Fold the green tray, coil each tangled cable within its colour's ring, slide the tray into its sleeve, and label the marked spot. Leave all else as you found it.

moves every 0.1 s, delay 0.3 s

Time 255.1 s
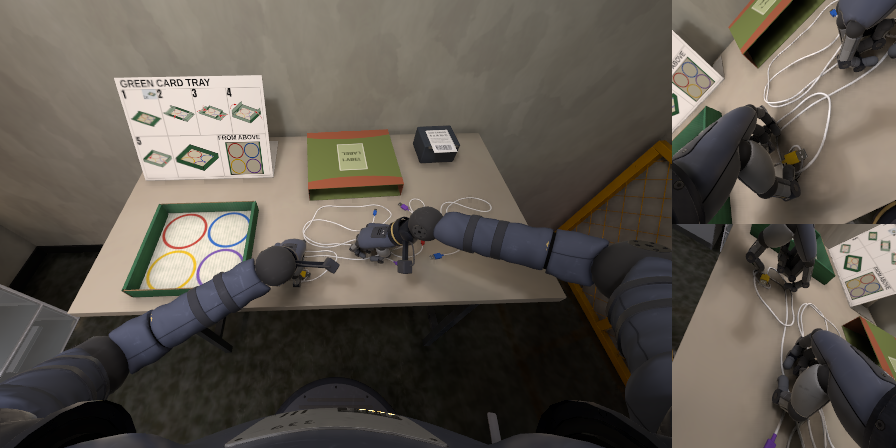C554 R522666341500600500406500535002t518534606i518560608m506543574r490540567l479539560e605588292 L478662333499600496487496401029t516483607i516421609m506457574r490460566l479461559e403614269 E500554

L500499501501540498500
L501499501500535498500
L500499502500532498500
L500500502500530498500
L500500501500529499500
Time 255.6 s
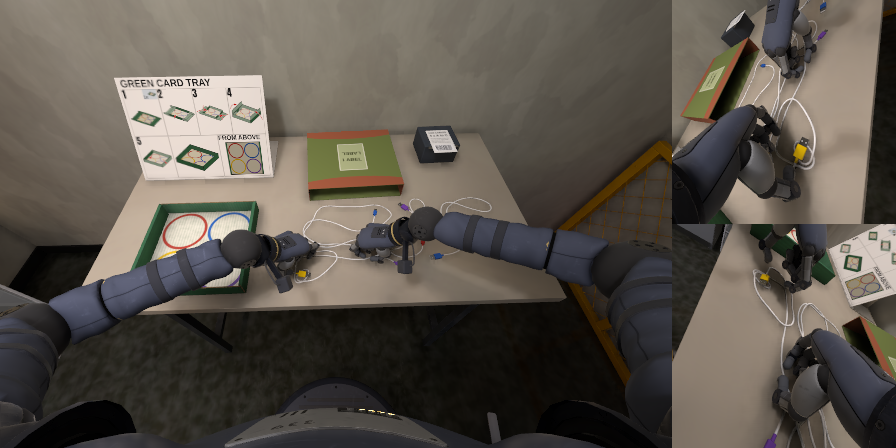C554 R523666341500600500406500535002t518534606i518560608m506543574r490540567l479539560e605588292 L478660333500600501419501441029t516484607i516422608m506457574r490460566l479461559e390597279 E500554

L501500500500530499500
L501500500500533499500
L501500500500537499500
Ri500502501 L501499500500542499500
L502500500499547499500
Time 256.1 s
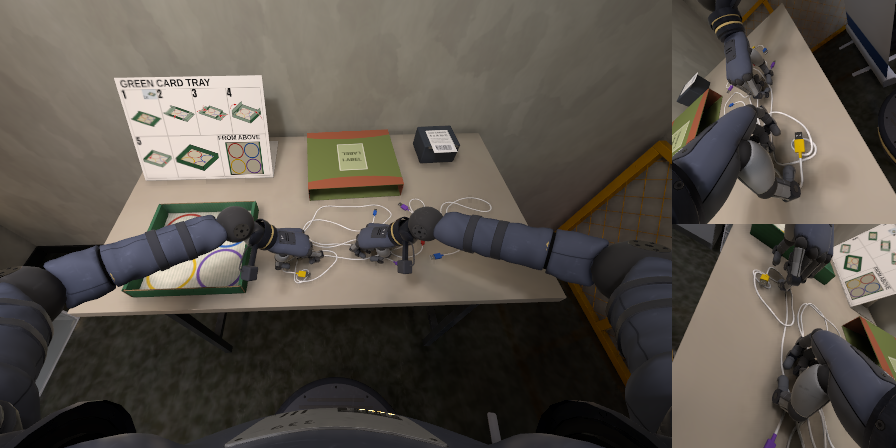C554 R523666341500600500406500535002t518534606i518560608m506543574r490540567l479539560e605588292 L478660333502600501401502487029t516484607i516422608m506457574r490460566l479461559e392592286 E500554

L502500500499551499500
Ri499502501 L501500500499553499500
L501500500499553499500
L501501499498551500500e548490525
L500502499498545501500
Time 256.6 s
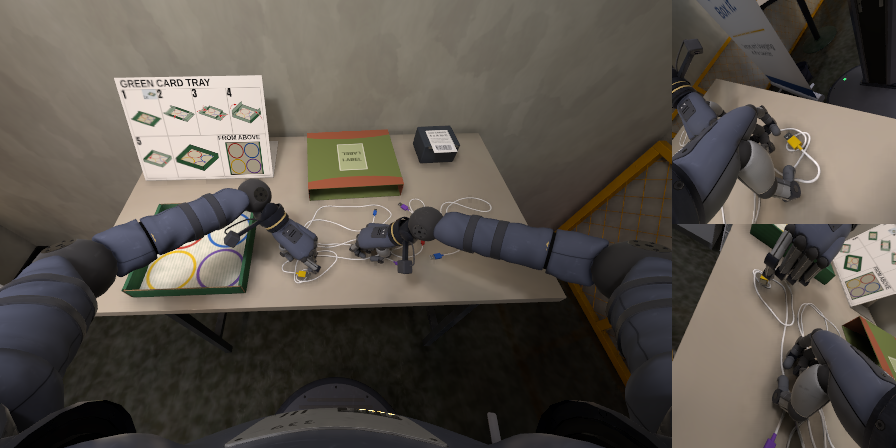C554 R523666341500600500406500535003t518534606i518560608m506543574r490540567l479539560e605588292 L478660333504600497428505569029t516484607i516422608m506457574r490460566l479461559e412592301 E500554

L499501500499534501500
L499501500499518501500
hold
hold
hold
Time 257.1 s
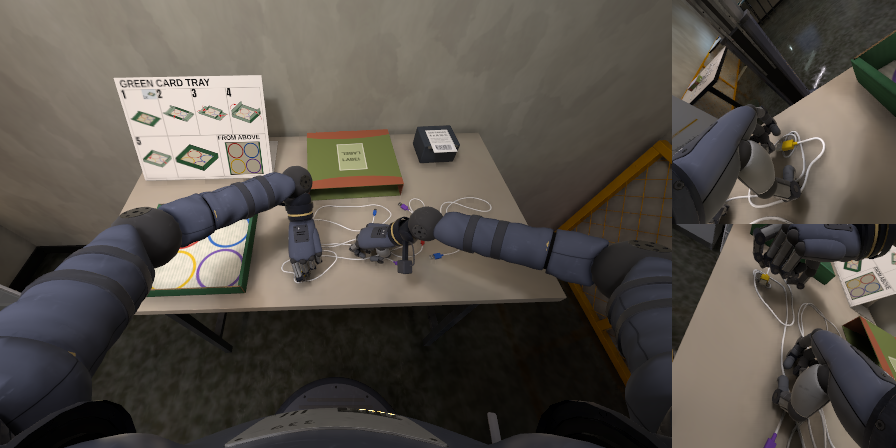C554 R522666341500600500406500535003t518534606i518560608m506543574r490540567l479539560e605588292 L478660332501600492496508600029t516484607i516422608m506457574r490460566l479461559e430589309 E500554

L501507499
Ri499501502 L502513498
L502514497
L501511498500498500500
L500507499500484500500
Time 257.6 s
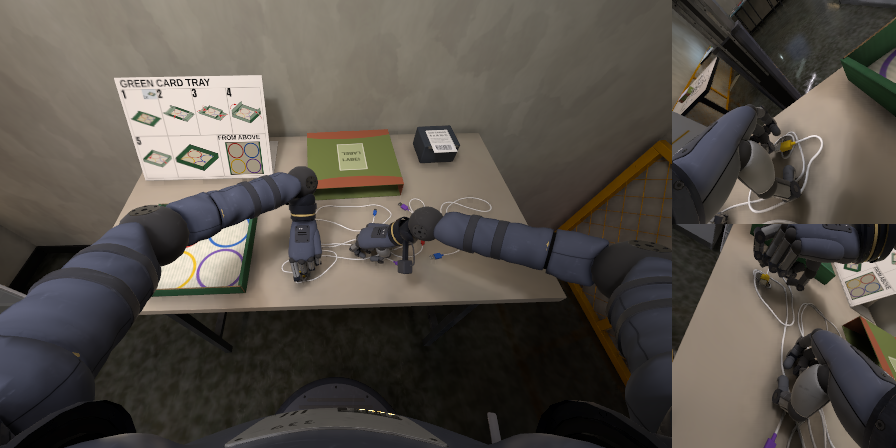C554 R523666341500600500406500535003t518534606i518560608m506543574r490540567l479539560e605588292 L478662332500600492498508600029t516484607i516422608m506457574r490460566l479461559e432590309 E500554

L499503500501468499500e471506490
L497503501500454500500
L497502501500446500500
L497502501500443500500t502500500e445509469
L497502501500444499500
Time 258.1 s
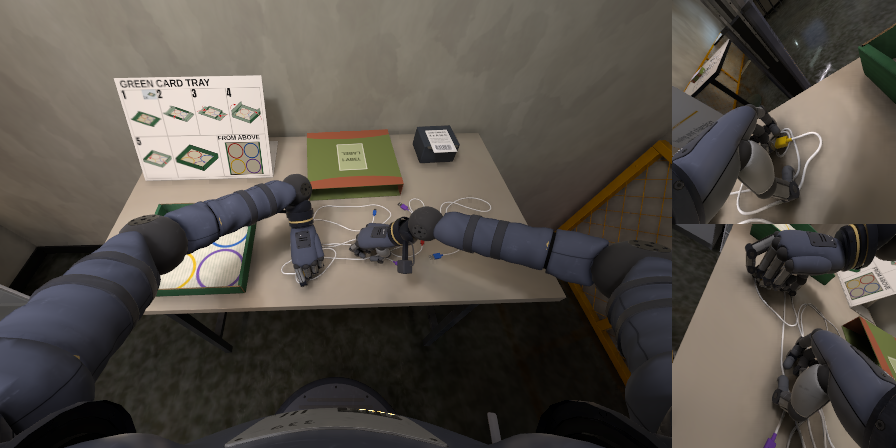C554 R522666341500600500406500535003t518534606i518560608m506543574r490540567l479539560e605588292 L479666332502600493475507597029t515484607i516422607m506457574r490460566l479461559e427592307 E500554

L497502501500448499500t503501500
L497502501500452499500i500499501e462500469
L498502501500458499500
L498502501500464500500
Ri500501500 L498502500500469500500
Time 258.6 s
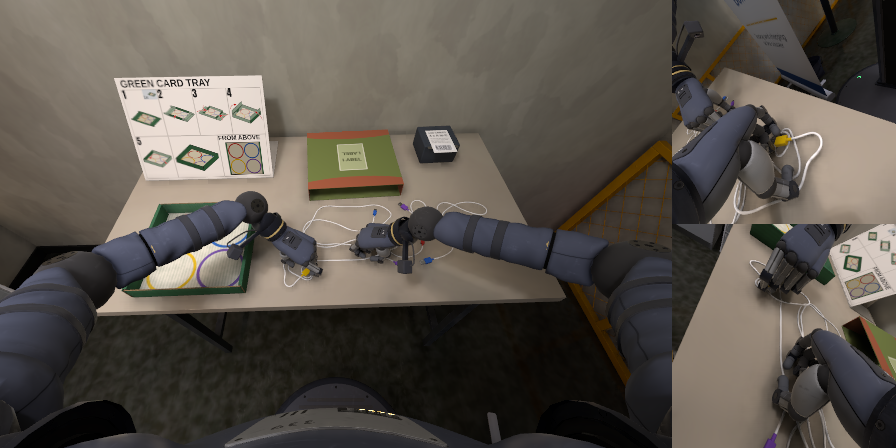C554 R522666341500600500406500535002t518534606i518560608m506543574r490540567l479539560e605588292 L479666332507600498407507535028t515483607i516423607m506457574r490460566l479461559e402596292 E500554

L498502500500473499500
L499502500500475499500
L499502499500476500500
L499503499500475500500i499500501
Ri499501501 L499503499500473500500
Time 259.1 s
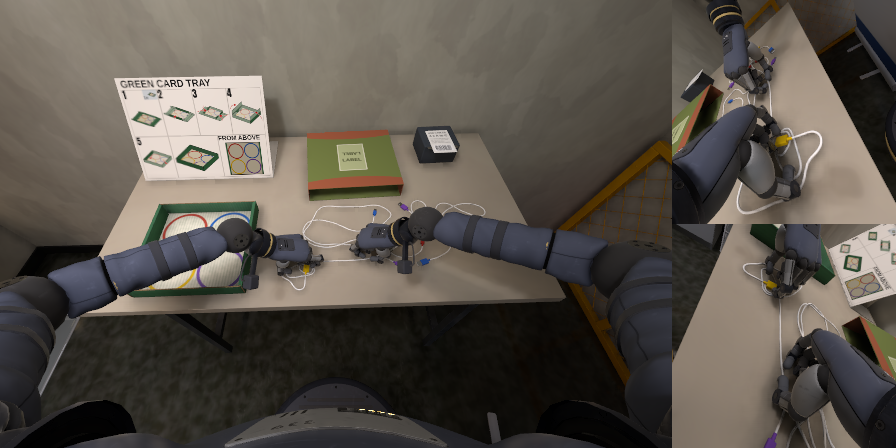C554 R522667341500600500406500535003t518534606i518560608m506543574r490540567l479539560e605588292 L478666333507600502404508473029t516484607i516422607m506457574r490460566l479461559e391595282 E500554

L499503499500469500500
L498503499500465500500t501502500
L498503500500458500500
L498503500500453500500i499499500
L498503500500454501500
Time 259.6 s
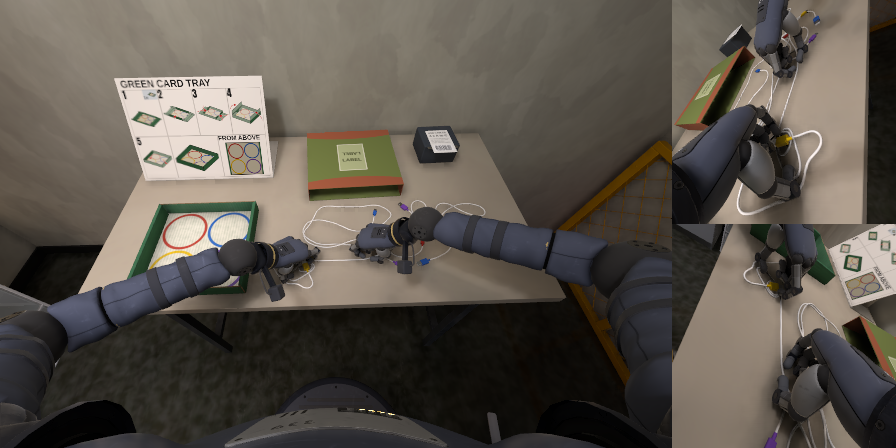C554 R522667341500600500406500535003t518534606i518560608m506543574r490540567l479539560e605588292 L478666333506600505431508428029t516484607i516423608m506457574r490460566l479461559e393608268 E500554

L498501500500460501500
R500501500 L500494500499478501500
L501487500497499501500e501499509
Ri500500501 L500486502496525501500t501500500e473481520
L498491501496544502500t499499500i500501500e457467527
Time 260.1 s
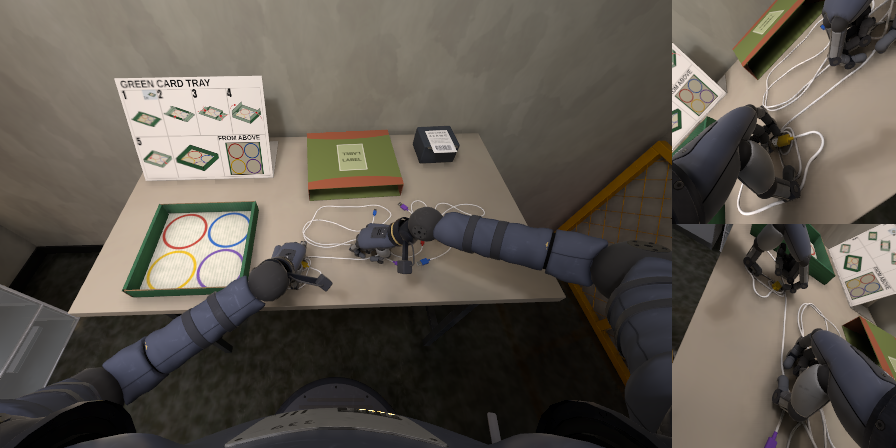C554 R522667341500600500406500535003t518534606i518560608m506543574r490540567l479539560e605588292 L477666333501600507493507401029t516484607i516423607m506457574r490460566l479461559e410623256 E500554

L498495501497550501500
L499497501497549501500
L500498501498545501500
Ri499500501 L500499501498541500500
L500499501499539500500
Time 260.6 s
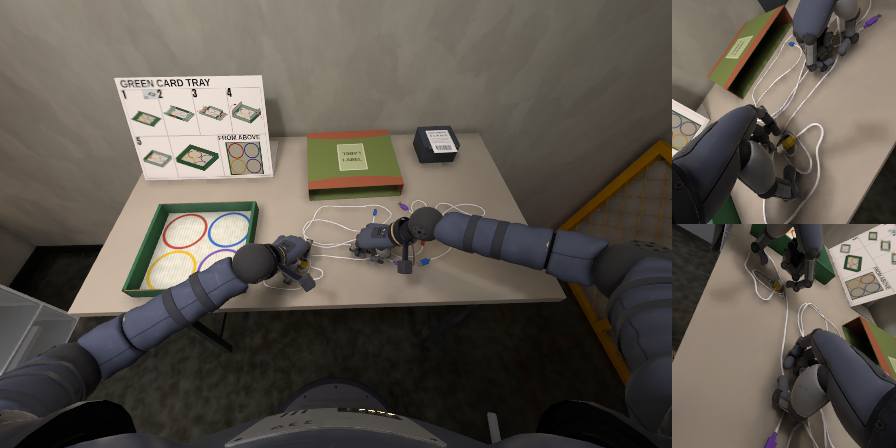C554 R523666341500600500406500535002t518534606i518560608m506543574r490540567l479539560e605588292 L477661333499600501449501414029t516484607i516422608m506457574r490460566l479461559e398612266 E500554

L501499501499538500500
L501500501499539500500
L502500501499541500500
L502500500500545501500
L502499500501550501500
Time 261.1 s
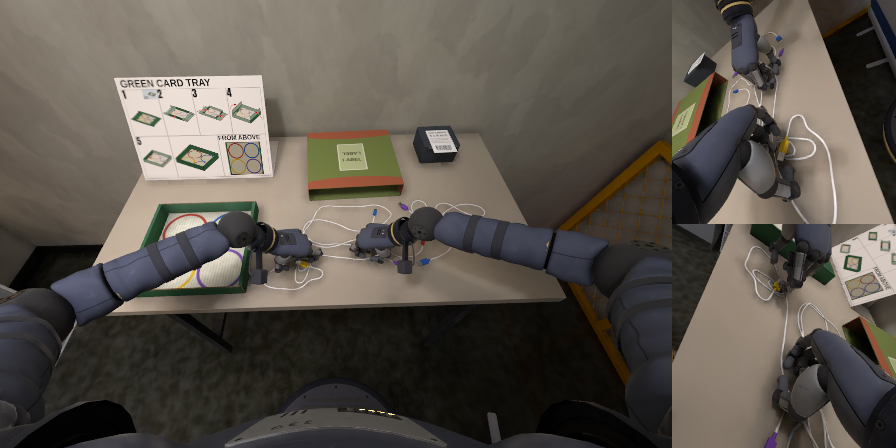C554 R523666341500600500406500535002t518534606i518560608m506543574r490540567l479539560e605588292 L477661333497600500402497480029t516484607i516422608m506457574r490460566l479461559e394597284 E500554

L501499499501553501500
L501500500501554501500
L501501499501554502500
L501501499501553502500
Ri500501500 L500502500502548501500
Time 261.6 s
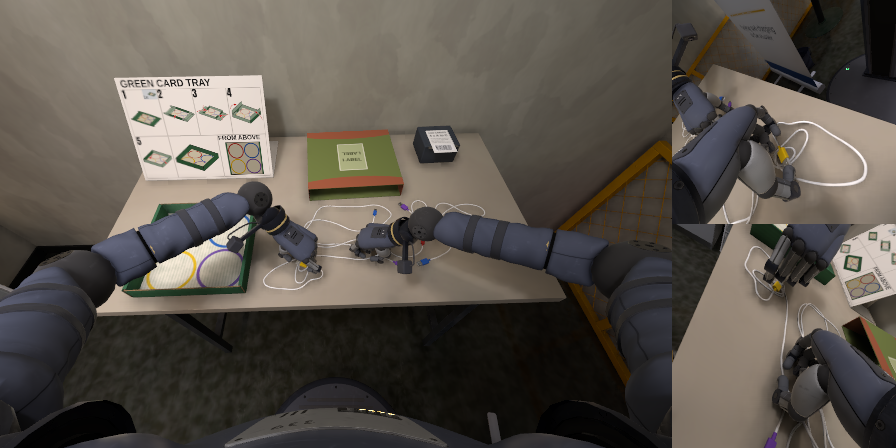C554 R522666341500600500406500535002t518534606i518560608m506543574r490540567l479539560e605588292 L478660333497600503422495563029t516484607i516423608m506457574r490460566l479461559e410595298 E500554

L500503500502540501500
L499503500501523501500
L500501500500508501500
Ri499500501 L500500500500501500500
hold
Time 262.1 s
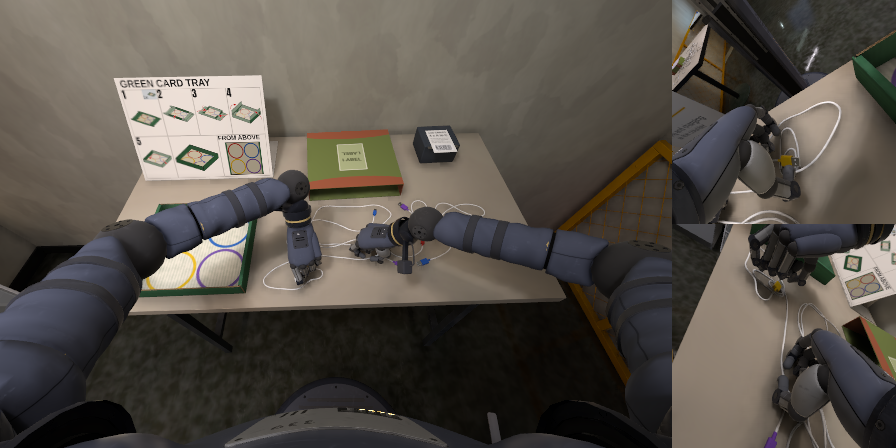C554 R522666341500600500406500535003t518534606i518560608m506543574r490540567l479539560e605588292 L478661333500600507491493599029t516484607i516423608m506457574r490460566l479461559e422592306 E500554

L500501500
L502506499
L503511499501500500500
L504512499
L503509500501497500500e503501500
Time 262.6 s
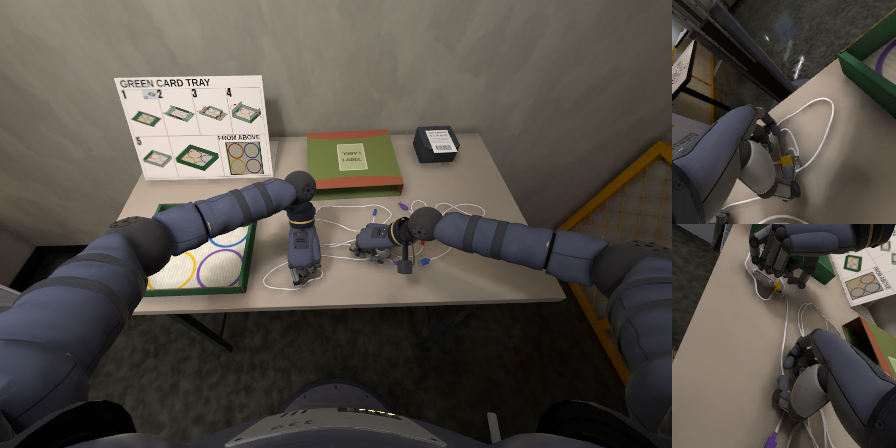C554 R523666341500600500406500535002t518534606i518560608m506543574r490540567l479539560e605588292 L478661333500600508498492600029t516484607i516423608m506457574r490460566l479461559e424592306 E500554

L502505500500485500500e494501497
L500503501500470500500
L499503501500457500500
L498503501500450500500i500499501
L498503501500449500500
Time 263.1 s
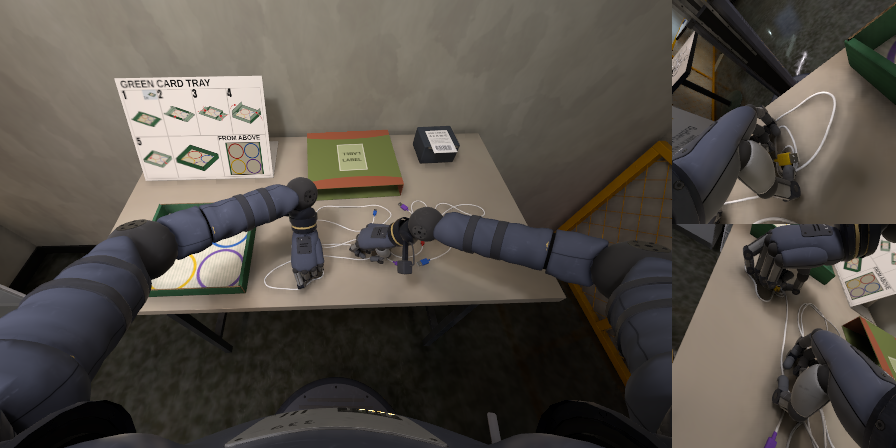C554 R522667341500600500406500535003t518534606i518560608m506543574r490540567l479539560e605588292 L479666333499600508484491598029t515484607i516423607m506457574r490460566l479461559e423594305 E500554

L498503502501450500500t502501500i499498501e466507477
L499502502501453500500
L499502502500456500500i498498501
L499502502500459500500t499500500
L498502502501461500500
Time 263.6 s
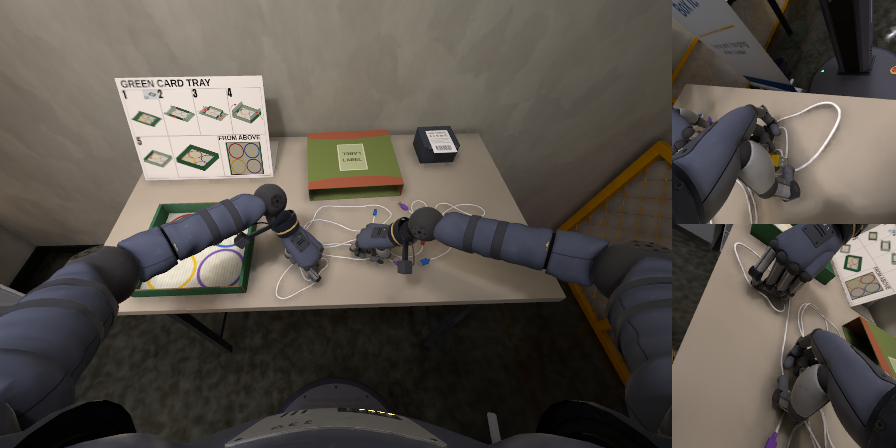C554 R523666341500600500407500535002t518534606i518560608m506543574r490540567l479539560e605588292 L479666333493600505419491558029t516484607i517423607m506457574r490460566l479461559e409598296 E500554

L498502502501464500500i499499502
L498502501500467501500
L497503502500468501500
L497503502500468501500
L497503501500468501500i499499501
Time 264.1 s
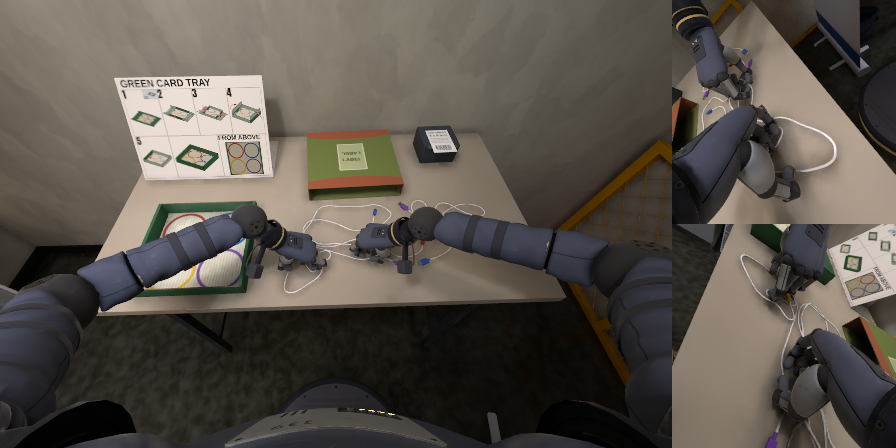C554 R522666341500600500406500535003t518534606i518560608m506543574r490540567l479539560e605588292 L478666333492600499401492490030t516484607i516422607m506457574r490460566l479461559e398600285 E500554

L496503501500467501500
L496503501500465501500
L496503501499463501500
L497503501499459501500
L497503501499456501500
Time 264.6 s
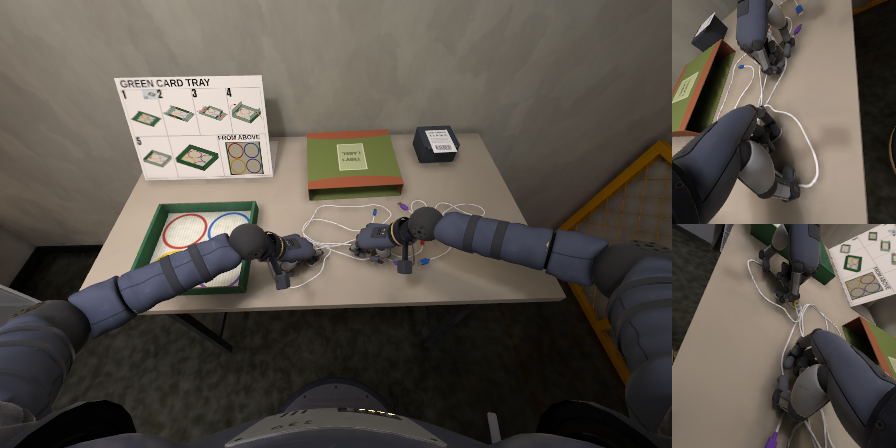C554 R522666341500600500406500535003t518534606i518560608m506543574r490540567l479539560e605588292 L478665333494600495422492438030t516484607i516422608m506457574r490460566l479461559e396605277 E500554

Ri500499500 L496503500500457501500
L496502500500463501500
L498495500501481501500i499500501e513508497
L500487500503502501500e494495503
L500486501505527500500i499501500e473481507
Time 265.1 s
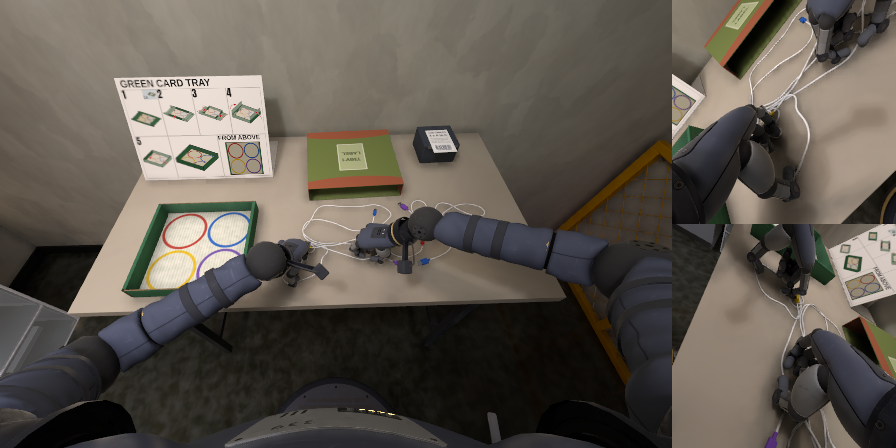C554 R522666341500600500406500535003t518534606i518560608m506543574r490540567l479539560e605588292 L477665333499600492481492402030t516484607i516422608m506457574r490460566l479461559e406617267 E500554

L499491501505545499500i500501499
L498496501503552498500
L499498501502550498500i500500499
Ri500501500 L500499501501545498500
L500499501501540498500
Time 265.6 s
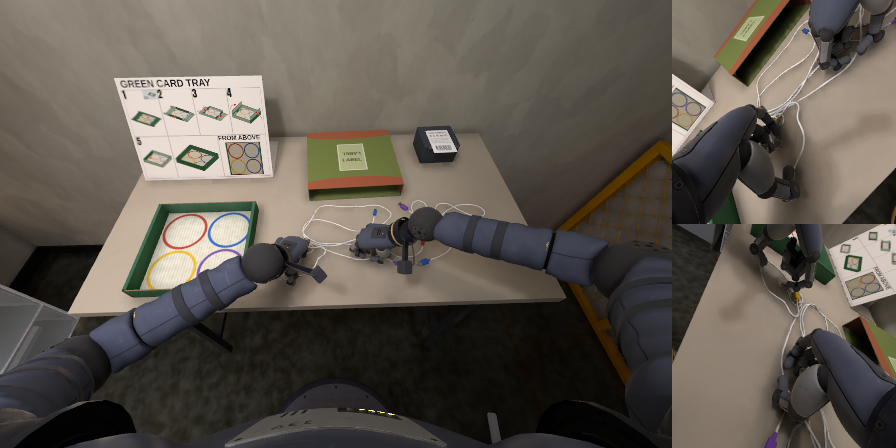C554 R522666341500600500406500535002t518534606i518559608m506543574r490540567l479539560e605588292 L477661333499600498463498407029t516484607i516422608m506457574r490460566l479461559e400613268 E500554

L500499501501536497500
Ri499501501 L500499501500534498500
L500499501500535498500
L501500501500538498500
L501500500499543499500
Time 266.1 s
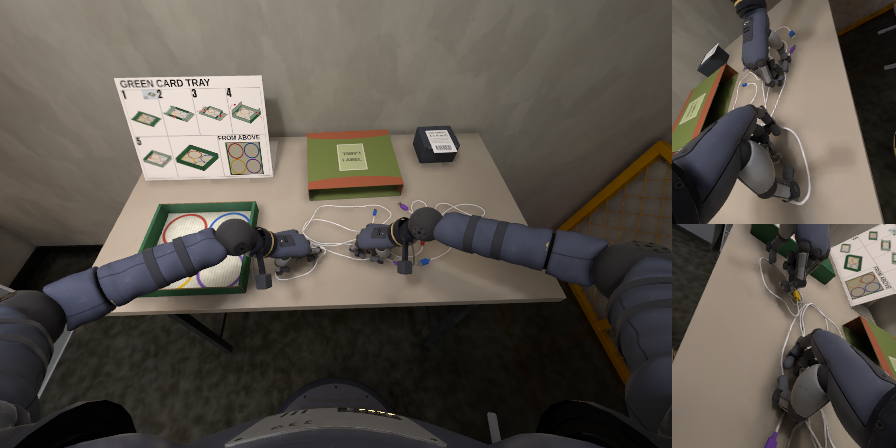C554 R522667341500600500406500535002t518534606i518560607m506543574r490540567l479539560e605588292 L477661333501600501408502462029t516484607i516422608m506457574r490460566l479461559e390597280 E500554

L502500500499549499500
L502499500499553498500
Ri499501501 L502500499499555498500
L501500499499556499500
Ri499501502 L501501499498556500500
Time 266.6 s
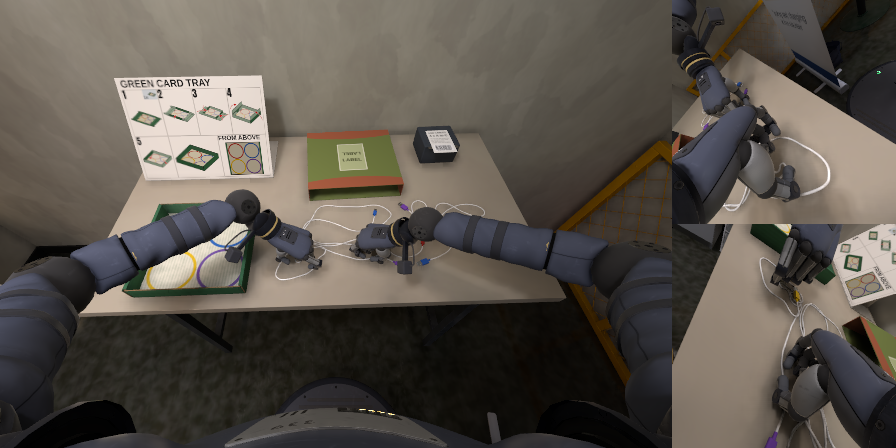C554 R523667341500600500407500535002t518534606i518560607m506543574r490540567l479539560e605588292 L477661333503600499406504534029t516484607i516422608m506457574r490460566l479461559e400594292 E500554

L500502500498550500500e549490525
L500503500498541501500
L499502500499524501500
L500501500500509501500
hold
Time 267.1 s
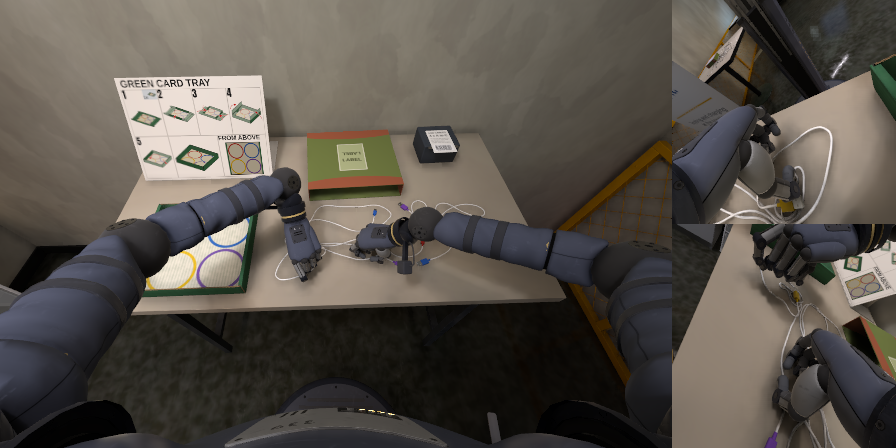C554 R522666341500600500406500535002t518534606i518560608m506543574r490540567l479539560e605588292 L478661332503600493476508597029t516484607i516422608m506457574r490460566l479461559e425591307 E500554

hold
R500502501499512498500 L507500509504498500500
R500502501498523497500 L514501518508495500500
R501502502499518498500i499502501 L518502525510494501500
R501502502500508499500 L517505526510494501500
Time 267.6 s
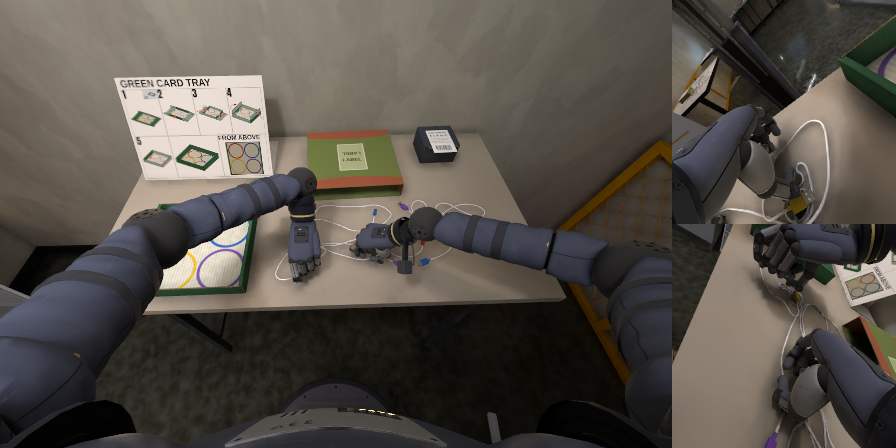C554 R523666341500600500407500537002t518534606i518559608m506543574r490540567l479539560e605588291 L478661333500600492497508600029t516484607i516422608m506457574r490460566l479461559e432590309 E500554

Ri499503501 L512510518
L505515508
L501511502501500500500
hold
hold
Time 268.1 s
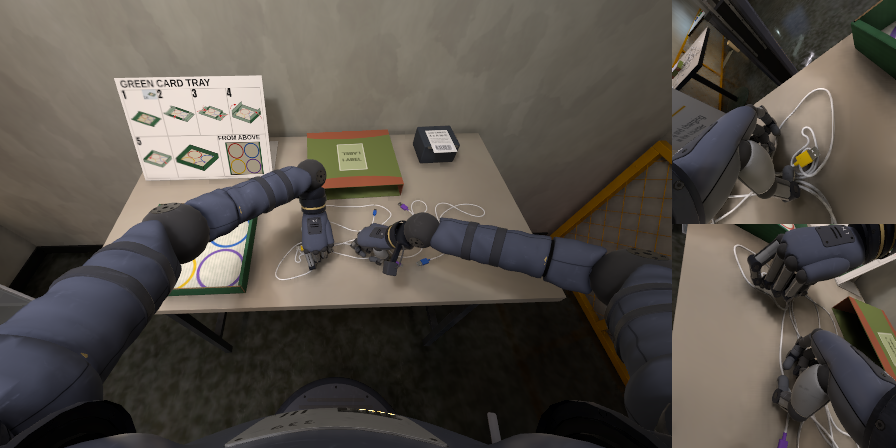C554 R522666341502600499417503555002t518534606i518559607m506543574r490540567l479539560e605590290 L485665344499600505489494599029t516484607i516422608m506457574r490460566l479461559e441589310 E500554

Ri499502502
Li500500501
hold
hold
Ri499503502
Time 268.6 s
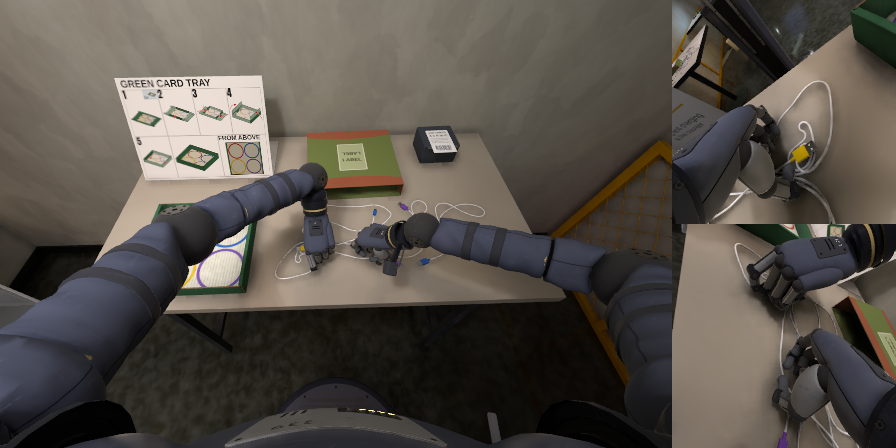C554 R523666342503600499417503556002t518534606i518560607m506543574r490540567l479539560e605590290 L486666344499600506489494599030t516484607i516422607m506457574r490460566l479461559e442590310 E500554

L499502499500494500500i500500502
L497503495500482500500
L495503491500470500500e462507491
L493503488500460500500
L492503488500455500500
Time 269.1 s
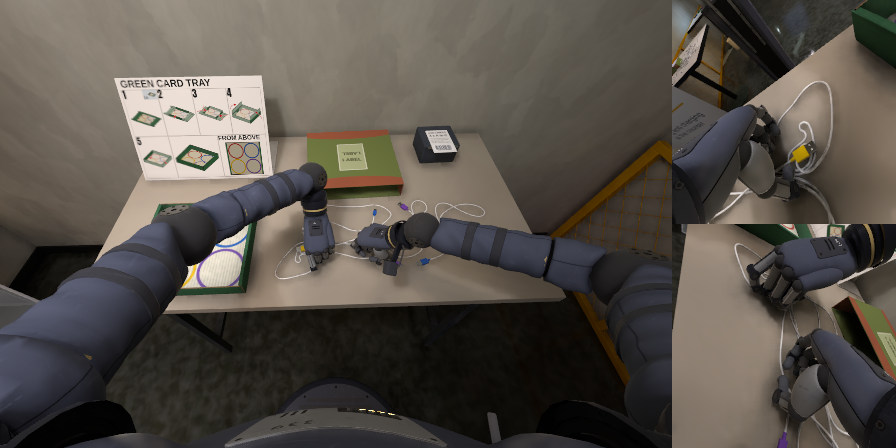C554 R522666342502600499417503556002t518534606i518560608m506543574r490540567l479539560e605590290 L485666344499600506483494598029t516484607i517423607m506457574r490460566l479461559e438591310 E500554

L493503488500453500500i499494502
L494503489500454500500t501500500
L494503491500456500500i499493502e458505474
L495503493500458500500i499493502e464502476
L495503494500460500500i498493502e469501477
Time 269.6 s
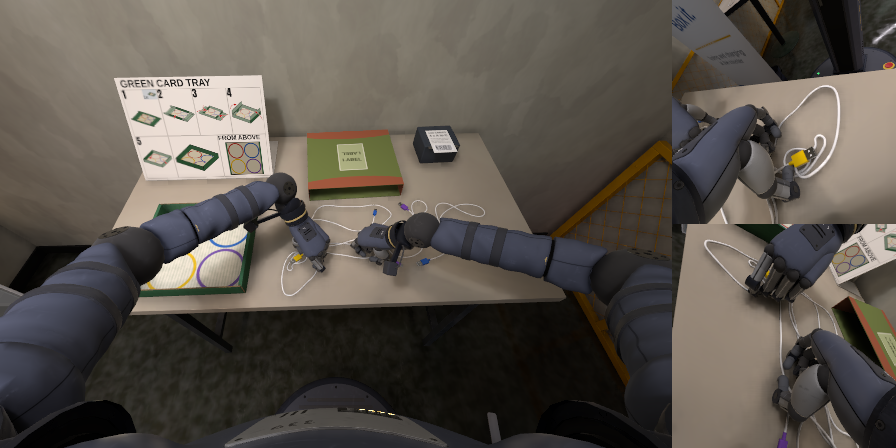C554 R523666342502600499417503556002t518534606i518560608m506543574r490540567l479539560e606590290 L482666339495600504426494567027t515484607i517426607m506457574r490460566l479461559e418595302 E500554

L495503495500463500500
L496503497500466500500
L496503498500468501500
L495503498500470501500t500499500i499499502
L495504497500470501500i499500502
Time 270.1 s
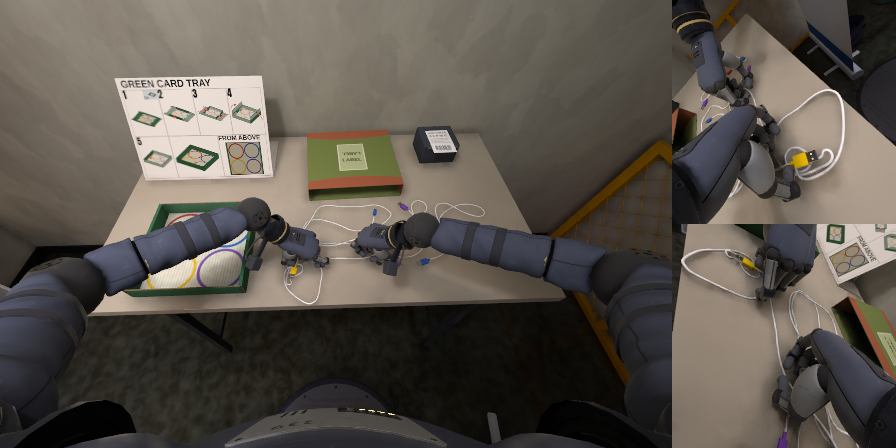C554 R523666342503600499417503556003t518534606i518560608m506543574r490540567l479539560e605590290 L480666336494600500400494500031t516484607i516420608m506457574r490460566l479461559e400596290 E500554

L495504497500470501500i499501501
L495504497499468501500i500502501
L494504498499466501500i500502501
L494504498499465501500t501501500i500503501
L495504498499467501500
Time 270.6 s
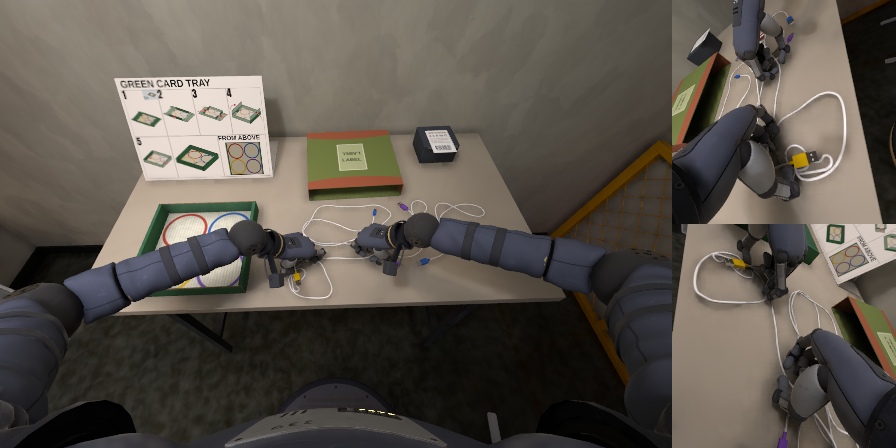C554 R522666342502600499417503556003t518534606i518560608m506543574r490540567l479539560e605590290 L479666334496600498415495448030t516483607i515419608m506457574r490460566l479461559e394600282 E500554

L496500499499475501500
L498492500i499502500
Ri499502501 L499487501500507501500
L500487501500528501500i500500499
L499492500500540501500t499500500
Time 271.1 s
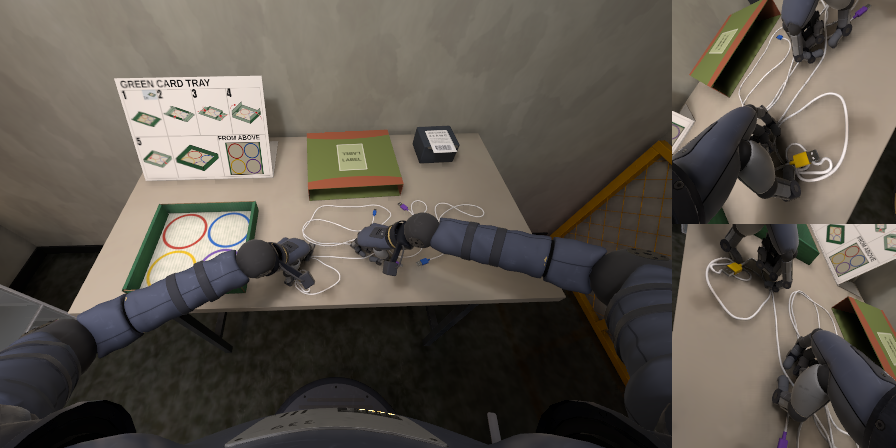C554 R522666342502600499417503556003t518534606i518560608m506543574r490540567l479539560e605590290 L477666333498600495455495411029t516484607i516422609m506457574r490460566l479461559e398610272 E500554

L499496501500542500500
L499498501499539499500
L500499501499537499500
Ri499503502 L501499500500536500500
L501500500500537500500
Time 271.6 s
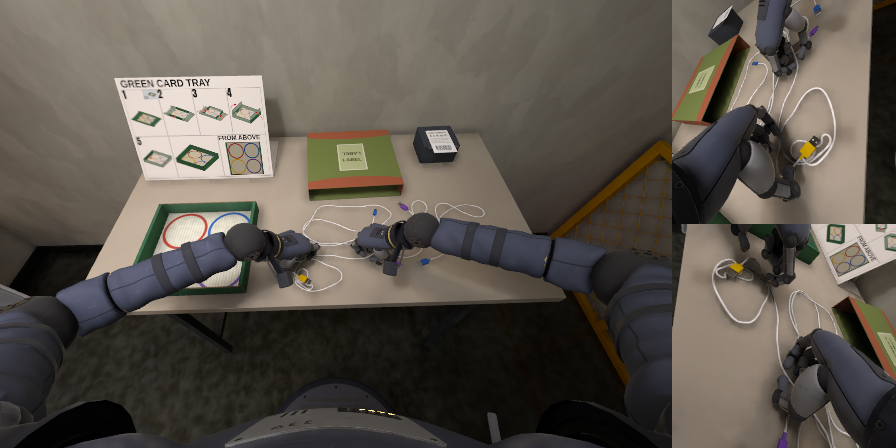C554 R523666342503600499417503556002t518534606i518560608m506543574r490540567l479539560e605590290 L477661333494600497420494441029t516484607i516422608m506457574r490460566l479461559e393600279 E500554

L501500500499540500500
L501500501499544500500
L501500500500548499500
L501500500500551499500
L501501499500553500500
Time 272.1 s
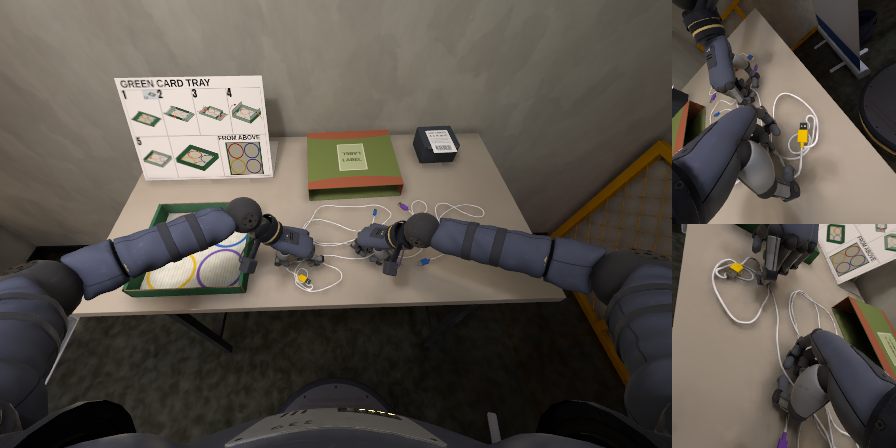C554 R523666342503600499417503556002t518534606i518560608m506543574r490540567l479539560e605590290 L477661333493600501401493513029t516484607i516422608m506457574r490460566l479461559e399593292 E500554

L501501500500553500500
L501502500500551501500e536491523
L500502500500545501500
L500502500500533501500
L500502500500516500500
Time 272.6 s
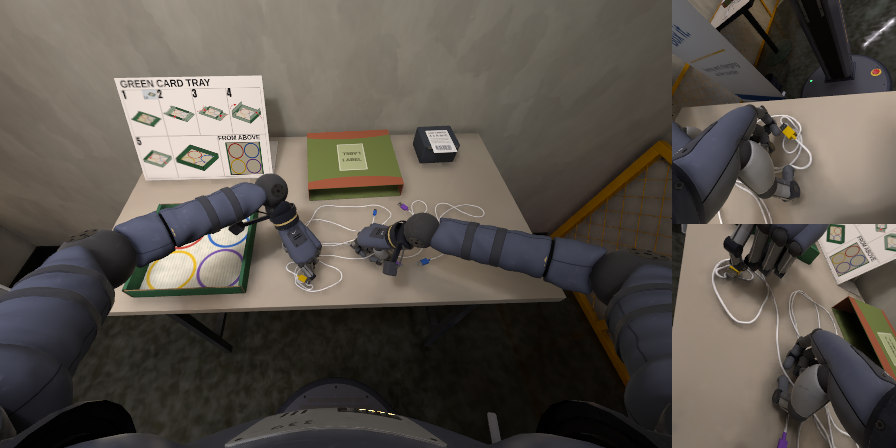C554 R523666341502600499417503555002t518534606i518560608m506543574r490540567l479539560e605590290 L478661333498600505452494588029t516484607i516422608m506457574r490460566l479461559e417591305 E500554

Ri499503502
hold
L500500501
L503500501500494500500
L510500503500482500500
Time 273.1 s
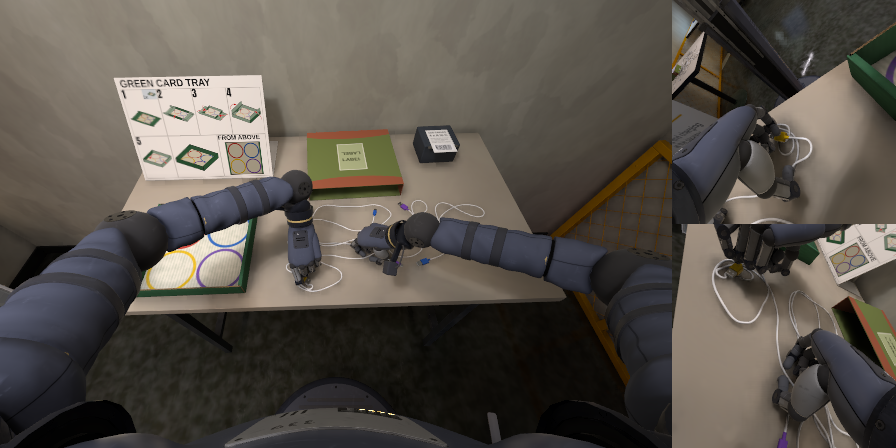C554 R522666342502600499417503555002t518534606i518560608m506543574r490540567l479539560e605590290 L478661333500600506490494599029t516484607i516422608m506457574r490460566l479461559e423589307 E500554

L515503504500472500500
L518506504500466500500
L515509503500469500500e494507493
L508512502500482500500
L502511501
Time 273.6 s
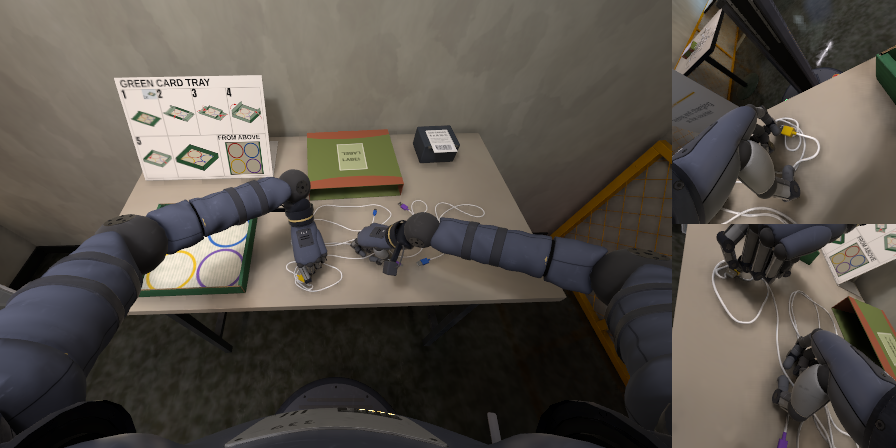C554 R523666342502600499417503555003t518534606i518560608m506543574r490540567l479539560e605590290 L482662334497600506461494592029t516484607i516422608m506457574r490460566l479461559e422592305 E500554

L501507500
L500503501501500500500
Ri499502502
hold
L499502500500494500500i500499501
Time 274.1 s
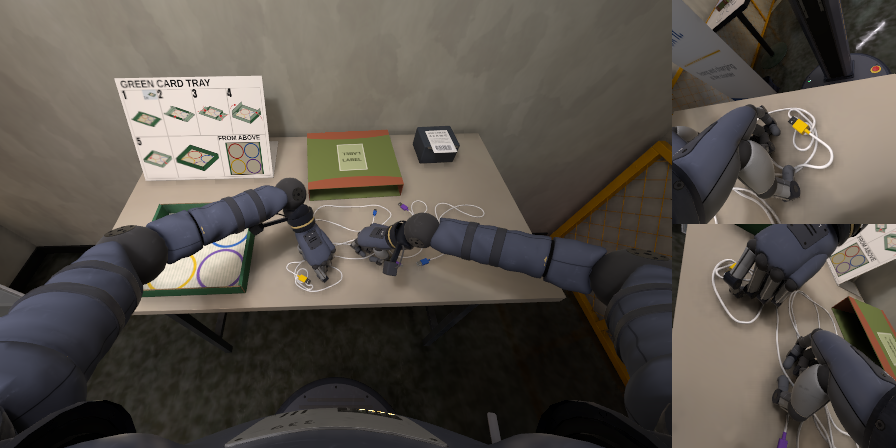C554 R523666342502600499417503556003t518534606i518560608m506543574r490540567l479539560e605590290 L486666335496600505441494581029t516484607i516423607m506457574r490460566l479461559e421594304 E500554

L498502500500482500500
L497502499500470500500
L496502498500462500500t501500500i499498501
L496502498500459500500
L496502498500460500500i499498502e469502479
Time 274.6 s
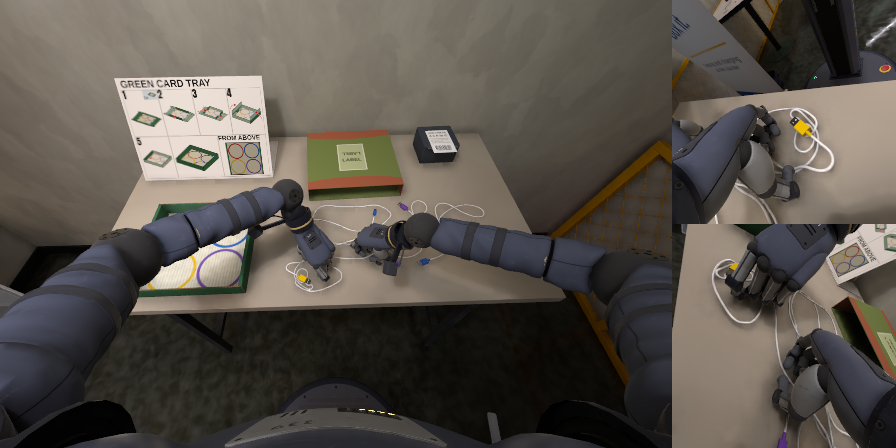C554 R522666342502600499417503556003t518534606i518560608m506543574r490540567l479539560e605590290 L485666334496600504432494573029t515484607i516423607m506457574r490460566l479461559e418595302 E500554

L496502498501463500500i499498502
L497502498501467500500i499498502
L497502499500469500500
L497503499500471500500
L496503499501472500500
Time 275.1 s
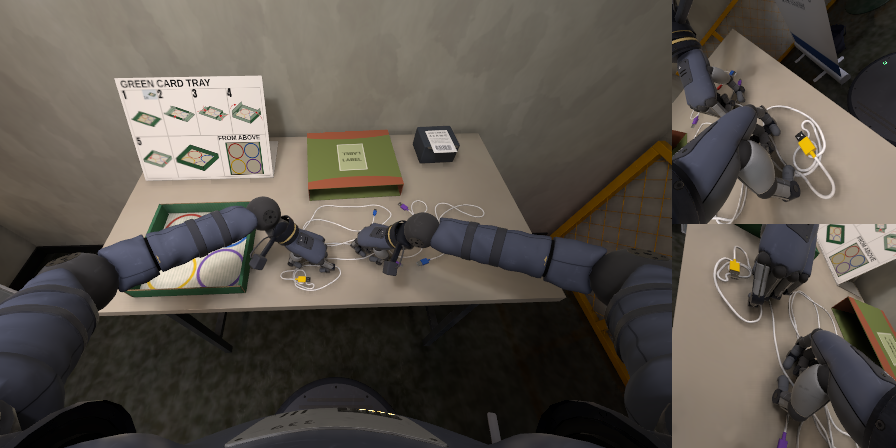C554 R523666342502600499417503556003t518534606i518560608m506543574r490540567l479539560e605590290 L484666333494600500401494512029t516484607i516423607m506457574r490460566l479461559e403597293 E500554

L496503498501472500500i499498501
L496503498500471501500
L496503498500470501500
L496503498500469501500
Ri500502501 L496503498500466501500
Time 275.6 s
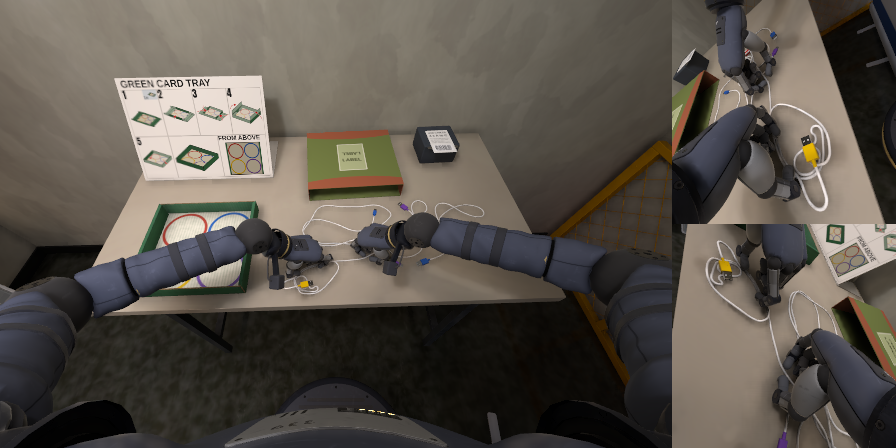C554 R522666342502600499417503556003t518534606i518560608m506543574r490540567l479539560e605590290 L483666332496600498408496460029t516484607i516422608m506457574r490460566l479461559e396600284 E500554

L496503498500464501500
L496503498500465501500
Ri499502501 L497499498500474501500t500501500
R500502500 L499492499
L500487501500507501500
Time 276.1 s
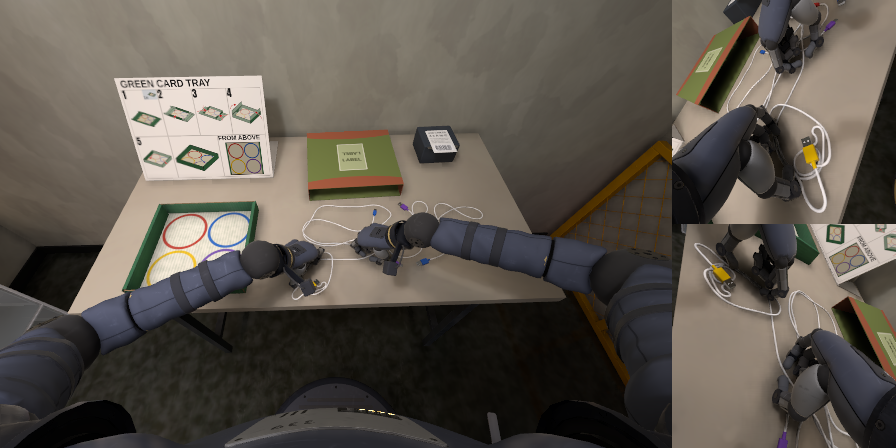C554 R523666342502600499417503556003t518534606i518560608m506543574r490540567l479539560e605590290 L482666331499600496451496413029t516484607i516421608m506457574r490460566l479461559e401613271 E500554

L500487501500529501500i500501499e481476519
L499492501499541501500i500502499
Ri499501501 L498495501499543500500
L499497501500540499500
L500499501500537500500
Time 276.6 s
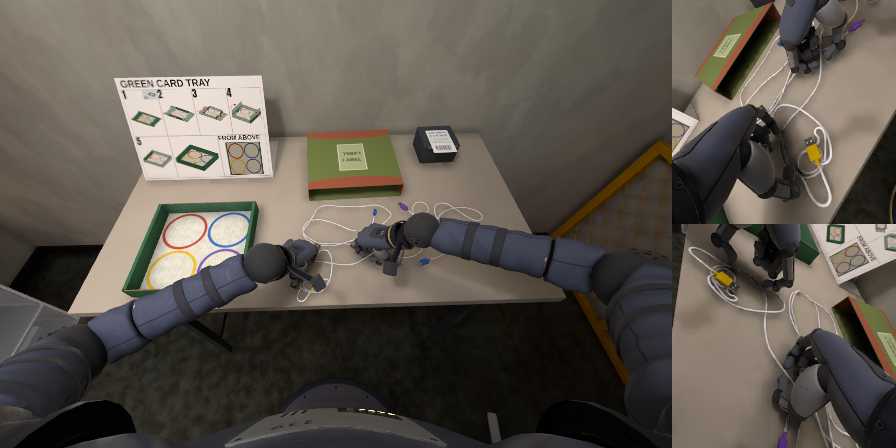C554 R523666342502600499417503556003t518534606i518560608m506543574r490540567l479539560e605590290 L482662330497600496449495414030t516484607i516421608m506457574r490460566l479461559e399610272 E500554

L501500501500535500500
L501500501499535500500
L500500500499536500500
L501500500500538500500
L501500499500541500500
